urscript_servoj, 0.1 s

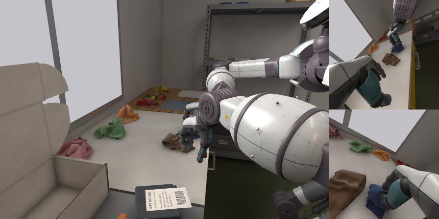R joints 111 38 -96 130 37 -111 120, 625 -101 858, 14 -8 -99, 82 -55 16, 4, tips 21 49 151, 30 73 154, 6 74 154. L joints 75 77 -48 129 84 -51 -5, 580 242 909, 5 -8 -100, -61 79 -10, 55, tips 21 -20 153, 30 -96 155, 5 -96 155. Torso joints 374. Base. Camera 539 893 1273, 21 -93 -31, -97 -23 1
servoj([1.9394, 0.6676, -1.6782, 2.2694, 0.6393, -1.9459, 2.1016]) # right
rq_move(246) # right
set_thumb([0.021, 0.049, 0.151]) # right
set_index([0.030, 0.073, 0.154]) # right
set_middle([0.006, 0.074, 0.154]) # right
servoj([1.3172, 1.3365, -0.8294, 2.2562, 1.4731, -0.8985, -0.0844]) # left
rq_move(136) # left
set_thumb([0.021, -0.020, 0.153]) # left
set_index([0.030, -0.096, 0.155]) # left
set_middle([0.005, -0.096, 0.155]) # left
set_torso([0.374])
set_base([0.000, 0.000, 0.0000])

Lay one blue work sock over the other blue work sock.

servoj([1.9578, 0.6434, -1.7245, 2.2694, 0.6367, -1.9566, 2.1433]) # right
rq_move(255) # right
set_thumb([0.024, 0.069, 0.143]) # right
set_index([0.029, 0.056, 0.148]) # right
set_middle([0.006, 0.066, 0.150]) # right
servoj([1.3167, 1.3371, -0.8293, 2.2563, 1.4733, -0.8971, -0.0849]) # left
rq_move(137) # left
set_thumb([0.021, -0.021, 0.153]) # left
set_middle([0.006, -0.096, 0.155]) # left
set_base([0.000, 0.000, -0.0001])
